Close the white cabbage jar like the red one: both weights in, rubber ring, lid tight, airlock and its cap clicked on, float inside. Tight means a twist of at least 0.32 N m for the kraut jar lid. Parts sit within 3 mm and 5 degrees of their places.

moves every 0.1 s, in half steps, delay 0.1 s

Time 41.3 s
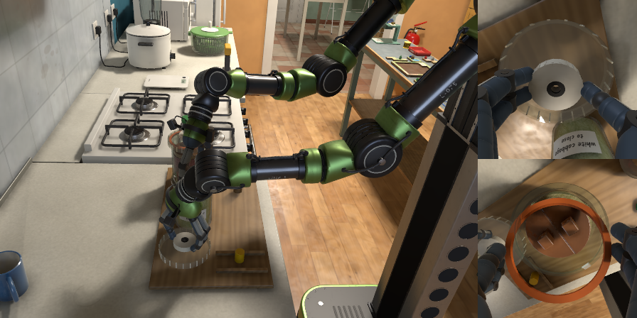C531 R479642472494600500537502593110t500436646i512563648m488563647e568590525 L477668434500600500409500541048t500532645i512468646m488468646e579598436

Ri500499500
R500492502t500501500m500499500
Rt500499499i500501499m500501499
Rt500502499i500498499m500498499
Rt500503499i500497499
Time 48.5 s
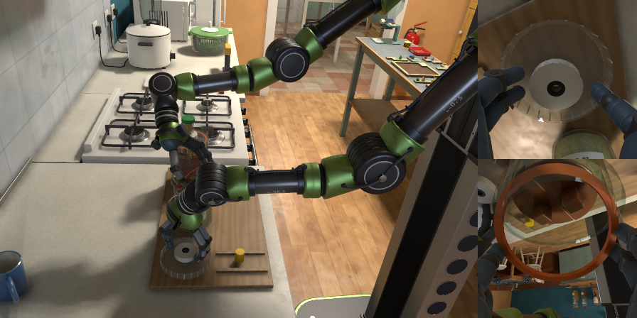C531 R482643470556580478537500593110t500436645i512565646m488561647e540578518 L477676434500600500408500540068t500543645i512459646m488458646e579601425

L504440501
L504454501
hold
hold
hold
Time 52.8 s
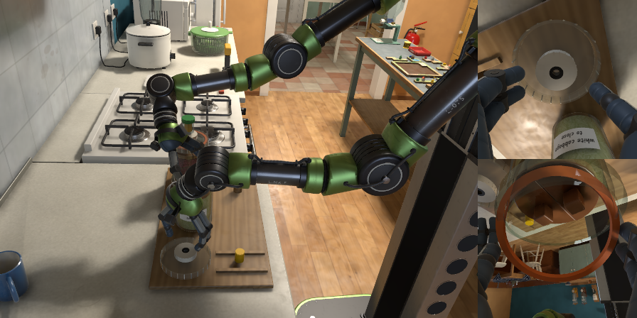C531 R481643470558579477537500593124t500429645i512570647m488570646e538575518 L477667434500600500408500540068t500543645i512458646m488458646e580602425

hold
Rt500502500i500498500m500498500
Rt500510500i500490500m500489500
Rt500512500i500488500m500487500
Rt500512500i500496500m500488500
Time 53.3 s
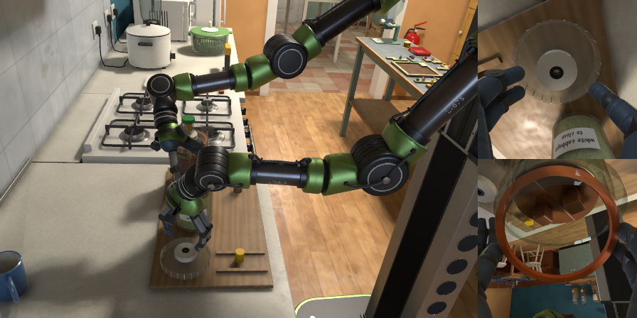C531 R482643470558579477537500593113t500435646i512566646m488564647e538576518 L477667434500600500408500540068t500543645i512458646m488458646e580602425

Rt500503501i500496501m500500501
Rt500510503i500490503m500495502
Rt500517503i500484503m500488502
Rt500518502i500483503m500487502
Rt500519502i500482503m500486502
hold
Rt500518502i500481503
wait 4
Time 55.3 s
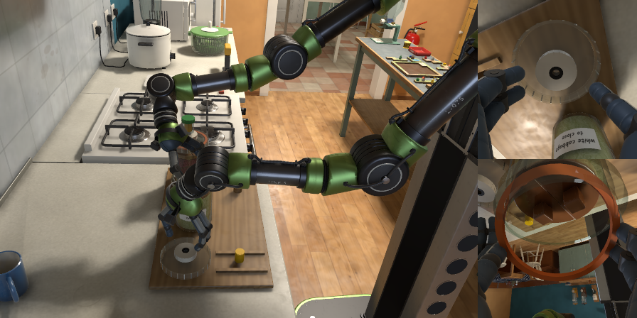C531 R482643470558579477537500593108t500438646i512565646m488561647e538576518 L477667434500600500408500540068t500543645i512458646m488458646e580602425

hold
hold
R504492501t500523502i500478503m500484502
R504494501t500536499i500467502m500474501
R504496501t500542498i500463501m500469500
R504498501t500542497i500462501
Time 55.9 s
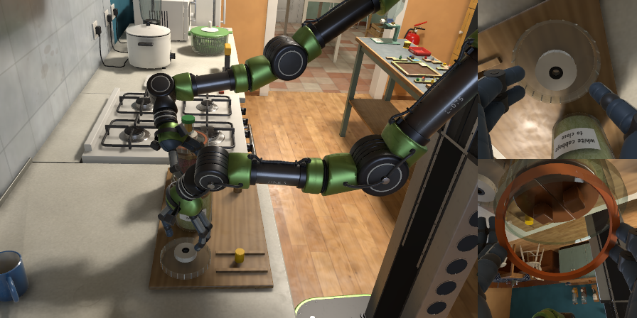C531 R482643470558579477537500593107t500439646i512565646m488560647e539577518 L477667434500600500408500540068t500543645i512458646m488458646e581602425

Rm500468500
hold
R502498502
hold
hold
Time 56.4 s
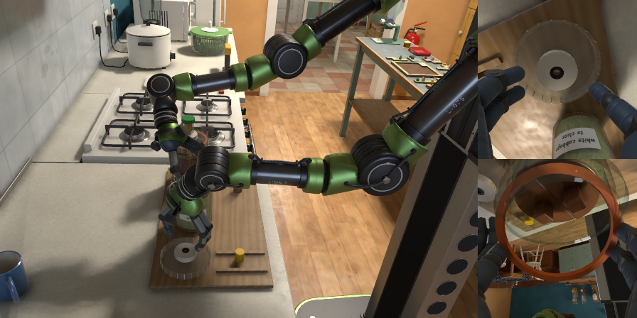C531 R482643470558579477537500593106t500439645i512565646m488560647e538576518 L478667434500600500408500540068t500543645i512458646m488458646e580602425

R504498503
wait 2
L515502497503516507500t500504500i500496500m500496500
L530506494503532515500t500512500i500487500m500488500
L549512490505552524500t500520500i500479500m500480500
L559512490504566531500t500522500i500478500m500478500
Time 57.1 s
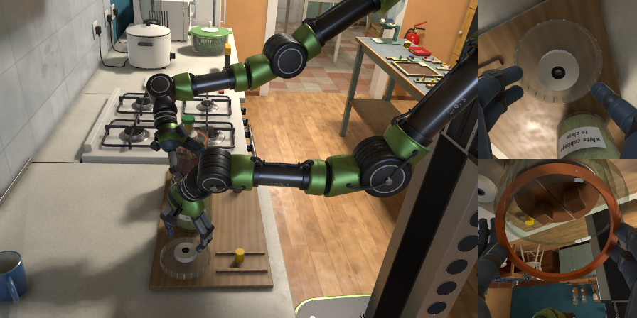C531 R481643470558578477537500593106t500439645i512565646m488560647e538575518 L479667434497600501411497546076t500547646i512454647m488454647e583603425

L565510493502574539500
L566506499499580547500
L564498509494582552500
L559492520490582559500
L553486531489578565500
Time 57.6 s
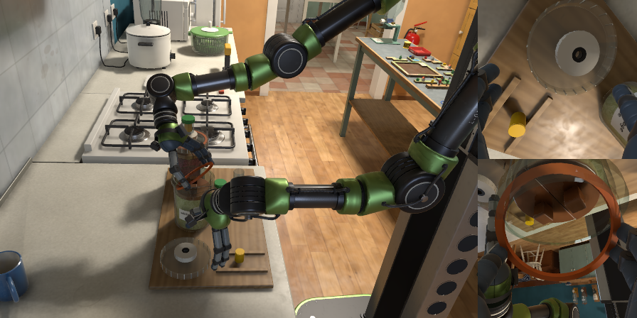C531 R482643470558579477537500593106t500439645i512565646m488560647e538575518 L490669432474596508446479582120t500569645i512433647m488432647e600610422

L548482544488572571500
L540480555486566577500
L531478568486558581500
L521478576487550585500
L514478582491542586500
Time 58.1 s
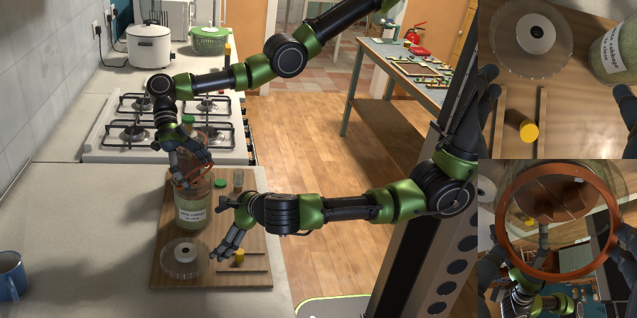C531 R482643470558579477537500593106t500439645i512565646m488560647e538575518 L498666441439576522503475597120t500569645i512433647m488432647e617613423

L505480585493534586500
L499482586495528583500
L491484584499522577500
L482488580500518569500
L459496569500512549500
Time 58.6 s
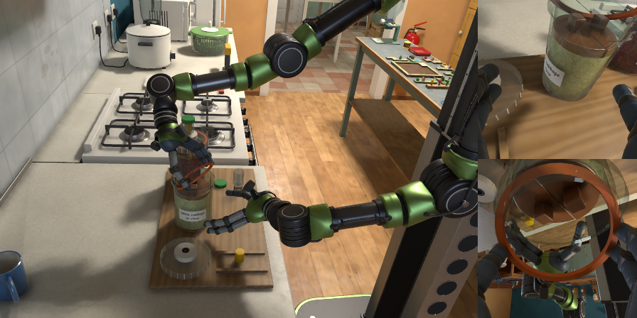C531 R482643470558579477537500593106t500439645i512565646m488560647e538575517 L499661458414535537536492593120t500569645i512433647m488432647e622614424

L435504556
L423508546500502512500
Ri500461501m500469500 L425510540
L436508532
L452506525
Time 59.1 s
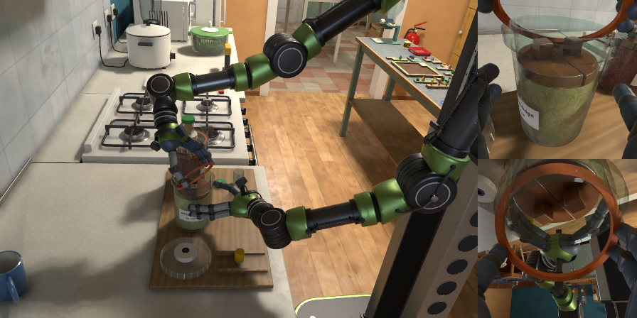C531 R482643470558579477537500593106t500439645i512565646m488560647e538575518 L487662469410515541541500591120t500569645i512433647m488432647e606612426

L470502516
hold
hold
L500498502
hold
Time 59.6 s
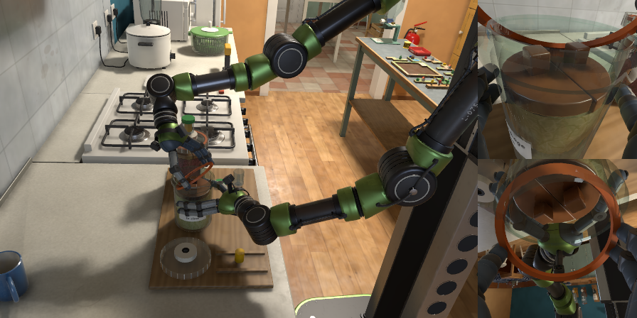C531 R482643470558579477537500593106t500439645i512565646m488560647e538575518 L480662473410515541541500591120t500569645i512433647m488432647e598609427

hold
Lt500496500i500504500m500504500
Lt500495500i500505500
Lt500495500i500505500m500504500
Lt500495500i500505500m500504500
Lt500495500i500505500m500504500
Lt500495500i500505500m500504500
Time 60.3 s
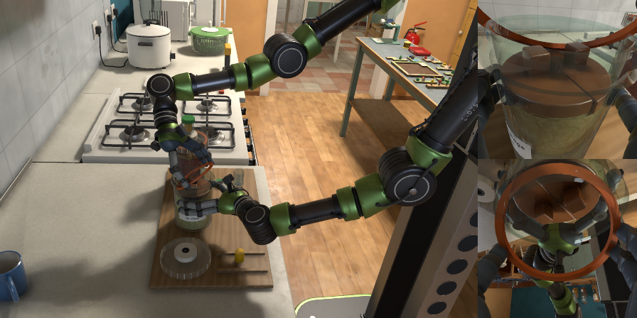C531 R482643470558579477537500593106t500439645i512565646m488560647e538575518 L480663473410515541542500591108t500563646i512439647m488437647e597609427

Lt500496500i500499500m500504500
Lt500500499i500501500m500499500
Lt500486501i500512501m500510501
Lt500470500i500525501m500523501
Lt500459497i500534500m500533500
Lt500460496
Lt500459495i500536499m500534499
R504494503 L502500500i500536498
R504490503
R504486503t500542498m500470500 L502502498
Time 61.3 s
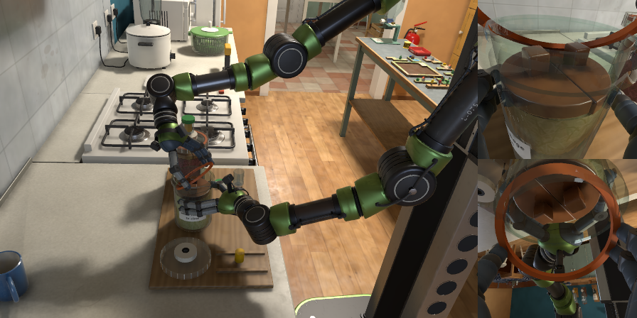C531 R482643470558579477537500593106t500439645i512565646m488560647e538575518 L480663473410515541541500591098t500556645i512441646m488441647e597609427

R504482503 L502504498
R504478501 L502506498
R504476501
R504474501i500464502m500468500 L504508499
R502474500
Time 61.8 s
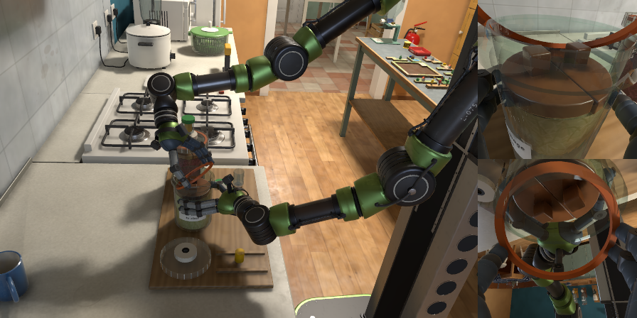C531 R482642471557579477537500593106t500439645i512565647m488559647e539577518 L480663473410515541541500591098t500557645i512442646m488442647e597609427

hold
hold
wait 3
R500484500t500521501i500482502m500485501 L504506499
R500488500t500499500i500501500m500501500
R500494500t500499500i500502500m500502500 L504504499
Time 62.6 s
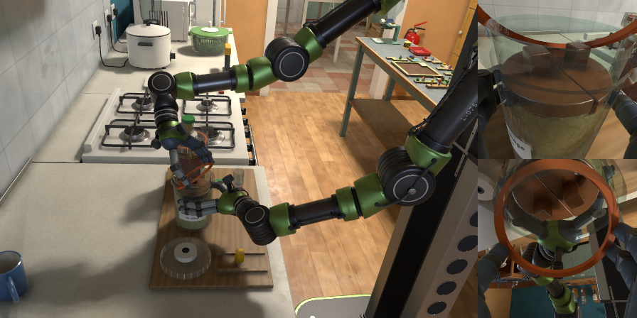C531 R482642471557579477537500593105t500439645i512564647m488558648e539578518 L480663473410515541542500591098t500557645i512442646m488442647e597609427

R500498500t500498500i500503500m500503500
Rt500497500i500503500m500503500
Rt500492500i500505500m500507500
R506504499501502504500t500492500i500503500
R509506498504502509500t500496500i500499500m500505499
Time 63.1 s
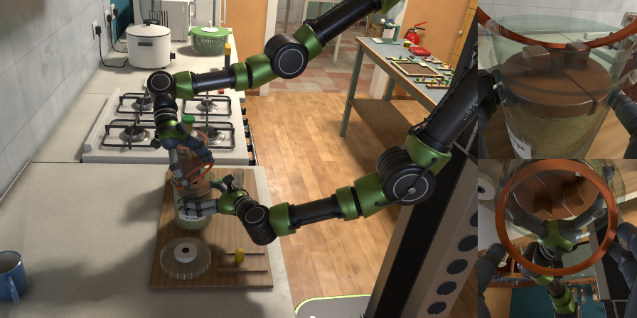C531 R482641471557579477537500593116t500434645i512570647m488563648e538576518 L480663473410515541542500591098t500557645i512442646m488442647e597609427

R511508496504500511500
R511508496504500511500m500502499
R509506498
hold
hold
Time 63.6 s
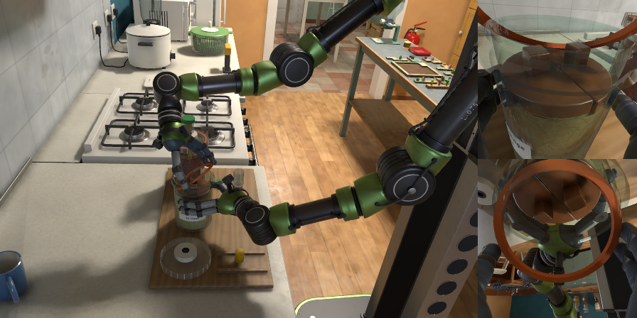C531 R483643470552582479537500593122t500430645i512569647m488568647e543582518 L480663473410515541542500591098t500557645i512442646m488442647e597609427

hold
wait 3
R500498500
hold
hold
hold
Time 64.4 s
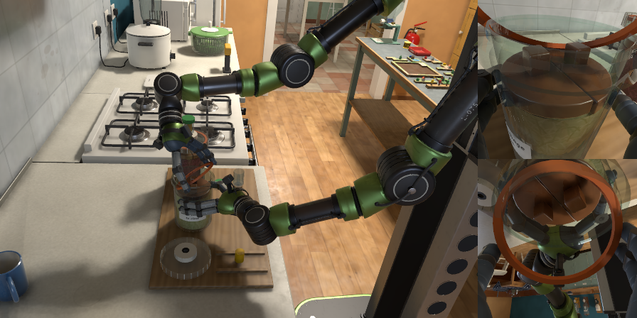C531 R483643470552583479537500593122t500430645i512569647m488569647e543582518 L480663473410515541542500591098t500557645i512442646m488442647e597609427

hold
Rt500509500i500492500m500492500
Rt500513500i500488500m500488500
Rt500513500i500499500m500488500
Rt500500501i500502501m500489500
Rt500515503i500485503m500492502
Rt500531501i500471503m500480502
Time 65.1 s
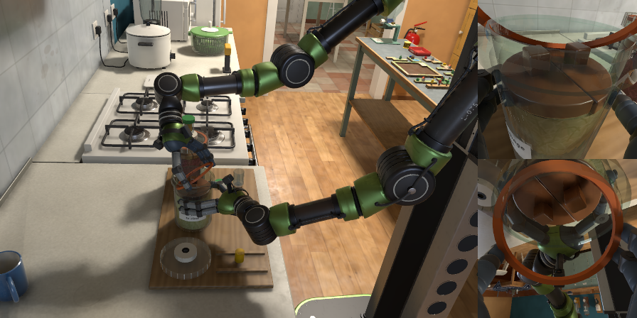C531 R483644470552583479537500593109t500438645i512568646m488559646e543582518 L480663473410515541542500591098t500557645i512442646m488442647e597609427

Rt500544497i500464501m500470501
Rm500470500
Rm500469500
Rt500540497i500464502
R501494504 L504506499
R502488502 L504510499
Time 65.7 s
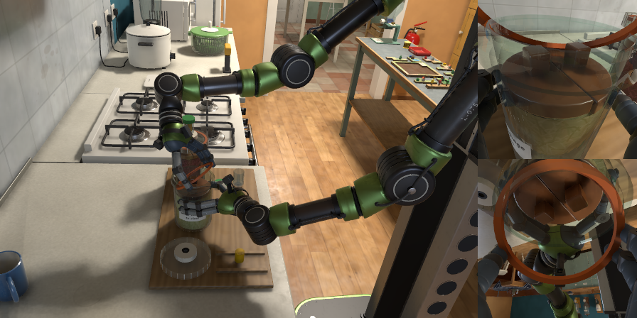C531 R483643470552583478538501593104t500441646i512566646m488558647e544582518 L480663473410515541541500591098t500557645i512442646m488442647e597609427

R502482502 L504514499
R502474502 L504520499
R500468502 L504524499
R500462502 L504526499t500458495i500534499
R500458502 L504530499
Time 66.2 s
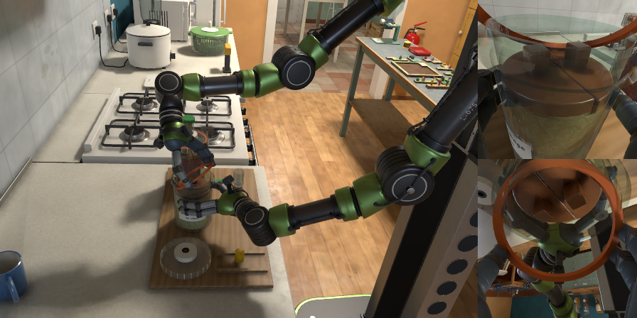C531 R483642470552583478537501593102t500441646i512565647m488556647e544583518 L480663473410514541542500591098t500557645i512442646m488442647e596609427

R498460502 L506532499
R493470505t500540495i500462499m500474497 L506534499
Rt500539493i500461497m500477497
Rt500535492i500461495m500478495
Rt500527493i500471496m500483496
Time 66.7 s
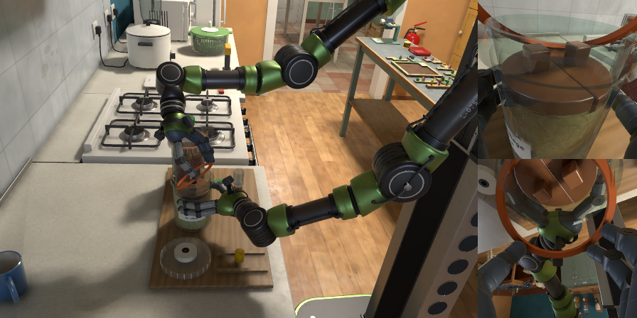C531 R484636469552583478537501593072t500458646i512553648m488539648e544583518 L479663473410512542542500591098t500557645i512442646m488442647e593608428

Rt500520496i500476497m500489497
Rt500513499i500483499m500495499
Rt500507499i500487499m500500499
Rt500504500i500490500m500502500
Rt500502500i500492500m500504500
Rt500501500i500493500m500505500
Rt500501500i500494500
R498502500t500498500i500499500m500504500
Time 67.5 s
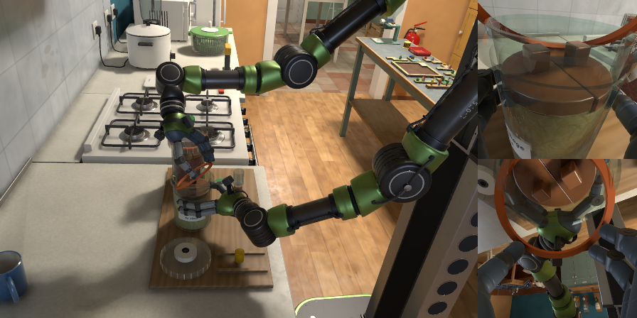C531 R483636470552583478537501593071t500457645i512548647m488542647e544583518 L479663473410512542542500591098t500557645i512442646m488442647e593608427

R503500496t500494500i500503500m500506500
R505500495t500490500i500506500m500509500
R503500496498500500500t500490500i500507500m500509500
R498496500m500506500
R489486504
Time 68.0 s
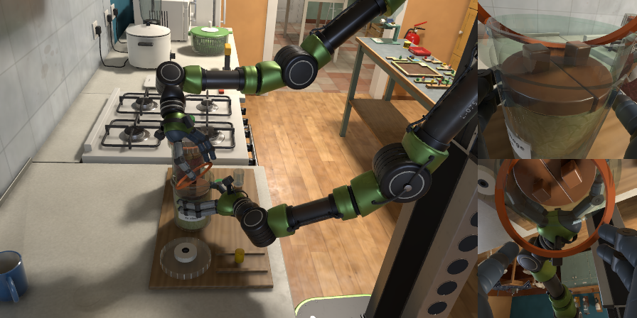C531 R484636469552583479537501593086t500448645i512551647m488551647e545584518 L479663473410512542542500591098t500557645i512442646m488442647e593608427

R480474508
R471460511
R467456512
R471458511
R478470508
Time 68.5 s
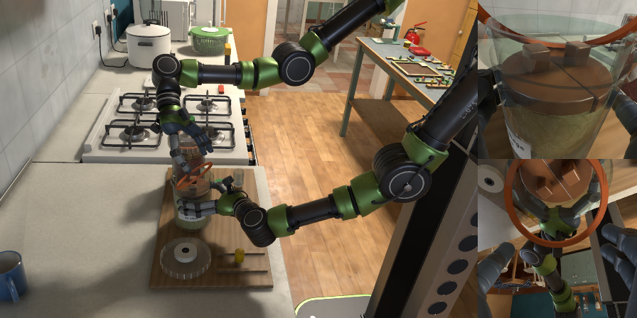C531 R481631471552583478537501593091t500445645i512554647m488554647e542581518 L479663473410512542542500591098t500557645i512442646m488442647e593608427

hold
hold
hold
hold
hold
